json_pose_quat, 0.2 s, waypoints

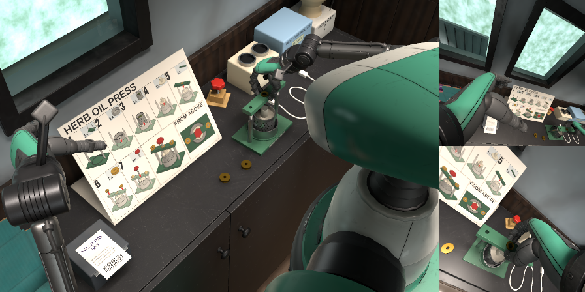R 386 -555 172, 1 1 -100, 97 -23 1, 25, tips 15 27 124, 23 67 125, 6 67 125, -10 43 56, -22 41 51. L 495 65 544, 1 -84 -55, -100 -5 6, 96, tips 15 12 123, 21 -106 124, 4 -106 125, -13 -107 122, -28 -104 102. Base. Camera 33 458 1150, 29 -60 -75, -90 -44 0
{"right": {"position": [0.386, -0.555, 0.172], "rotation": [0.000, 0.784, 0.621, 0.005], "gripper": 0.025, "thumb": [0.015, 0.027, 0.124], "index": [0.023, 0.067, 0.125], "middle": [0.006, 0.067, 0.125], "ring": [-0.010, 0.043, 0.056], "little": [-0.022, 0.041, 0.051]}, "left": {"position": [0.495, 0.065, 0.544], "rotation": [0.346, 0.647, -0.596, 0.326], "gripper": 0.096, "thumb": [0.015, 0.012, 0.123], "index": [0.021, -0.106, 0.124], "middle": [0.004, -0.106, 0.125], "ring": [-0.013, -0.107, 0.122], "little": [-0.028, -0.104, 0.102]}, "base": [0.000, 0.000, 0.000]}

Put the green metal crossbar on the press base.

{"right": {"position": [0.387, -0.568, 0.170], "rotation": [0.001, 0.782, 0.623, 0.002], "gripper": 0.010, "thumb": [0.018, 0.048, 0.117], "index": [0.023, 0.056, 0.122], "middle": [0.006, 0.057, 0.121], "ring": [-0.011, 0.043, 0.056], "little": [-0.021, 0.042, 0.052]}}
